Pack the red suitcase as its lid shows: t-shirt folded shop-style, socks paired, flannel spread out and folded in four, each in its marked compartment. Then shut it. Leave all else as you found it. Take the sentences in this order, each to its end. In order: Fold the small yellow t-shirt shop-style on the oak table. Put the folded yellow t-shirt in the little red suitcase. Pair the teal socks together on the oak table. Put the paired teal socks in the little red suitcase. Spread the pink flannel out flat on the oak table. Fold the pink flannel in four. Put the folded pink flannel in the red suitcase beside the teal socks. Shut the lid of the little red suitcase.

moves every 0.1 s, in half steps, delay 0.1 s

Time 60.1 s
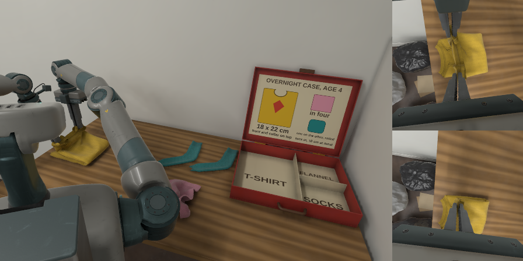C528 R374642502509600497596491472008e430586445 L364642469523596515594481473004e307568385

R531520490500500500500 L527520493
R530522488 L528522495
R520524491499500496500 L519524495498500492500
R511528493496500493500 L512526497497500486500
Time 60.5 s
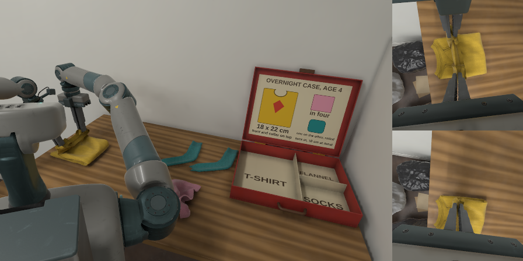C528 R379646500510600498595490472008e440583450 L369646468524596515594481473004e307570387

R503530495495500489500 L503528497495500481500
R501530496495500487500 L500530498493500479500
R503528497497500486500 L502528500493500479500e477550508
R503528495497500488500 L504526499495500481500e479546505
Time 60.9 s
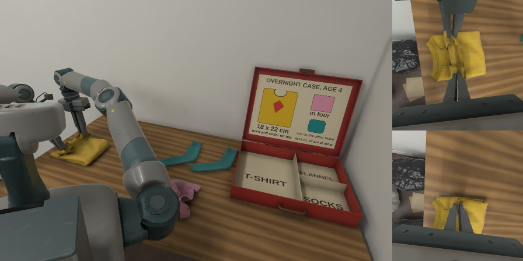C528 R379651500516599495595483472007e435587449 L369651468534593511592470474004e304576388

R505518497 L504518499497500486500
hold
R505500497
hold
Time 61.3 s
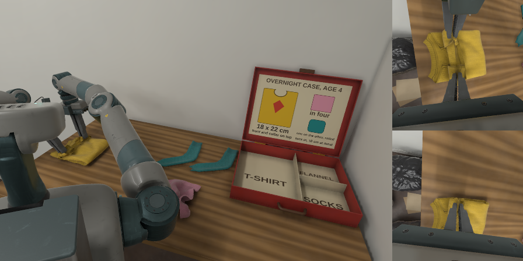C528 R379654500520598494594479473007e429592447 L369654468541591509589462474004e301581388

hold
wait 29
R501498498502500500500 L500496500
R494494499504500501500 L494494501499500494500
R486490501509498504500 L484490504497500488500
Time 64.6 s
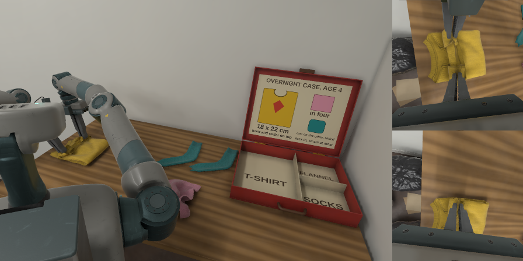C528 R378654500520598494594479472007e429592447 L369654469541591509589463474004e301581388

R480486503512498505500 L477488506496500484500
R478488503514498505500 L475490506496500483500
R478498503512498505500 L477496506496500483500
R479508505510498506500 L479508505494500485500
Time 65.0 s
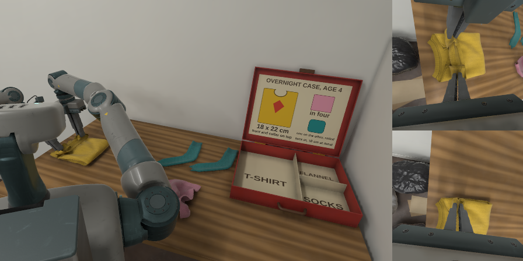C528 R374652501517598501595484472007e429590446 L365652470549587507585454475004e298586387

R479514505508500508500 L479514505494500485500
R481516505508500508500 L479514505494500485500
R488512501 L486508503
L494504501
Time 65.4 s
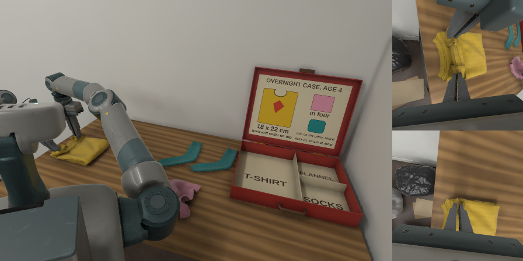C528 R370655502513599506595489472007e430589447 L361655471557582504580445477004e295593387

hold
hold
hold
hold
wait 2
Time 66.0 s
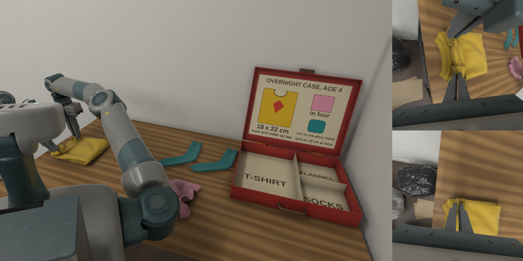C528 R370655502513599507595490472007e430589447 L361655471558581504580444477004e295594387

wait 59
R498496500503500503507 L496496501505500513509
R492496502504500507521 L490494502508500525523e517458502
R488494503506500509500 L486490503511500536500
R488492503507500511506 L486490503511500538506
R488494501505500511500 L486492503511500536500
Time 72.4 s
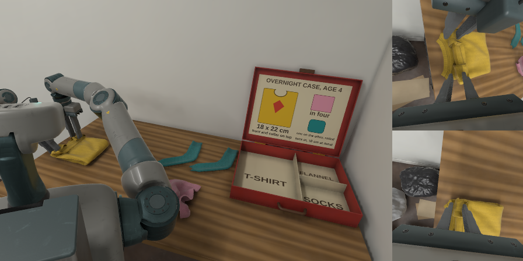C528 R368655503509599509596494472034e432588447 L359655472546589508587458475033e298585387

R488494501505500511500 L486494503510500531500
R483496504505500513500 L481494505508500525500
R477496506506500515500 L475496506505500519500
R469496510506500517500 L469496508504500516500
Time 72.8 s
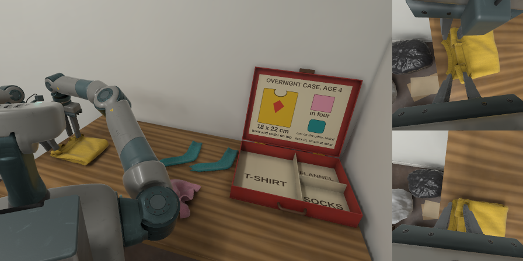C528 R366654504504599512596500472034e435586448 L356654472531594513593474473033e300580387

R467496508508500517500 L467496508503500514500e511488503
R467496508508500517500e498500500 L467496508503500514500
R467494508508500517500 L467494508503500514500
R467494508508500517500 L469494508504500516500
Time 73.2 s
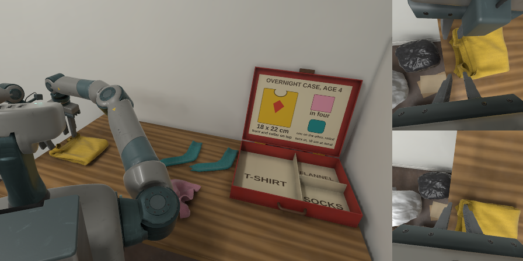C528 R360654505494599516595510472034e436585449 L350654474522596515594483472033e302577386

R471490507506500515503 L469492508505500513504
R494476499 L480478501505500513500
R520456491499500502504 L492458492505500511504
R539442484495498497500 L502444483503500512500
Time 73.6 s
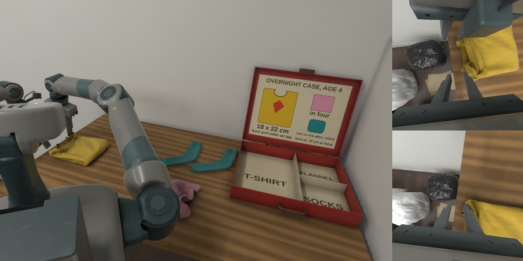C528 R355652507486597520594519472041e439583449 L344652475514597518596492472041e303573385

R547436482493498496504 L506438482502500510503e516460488
R545438481492498494500 L506440482502500510500
R549438480490500494500 L509438479502500508500
R563436470490500492500 L528438462498500507500
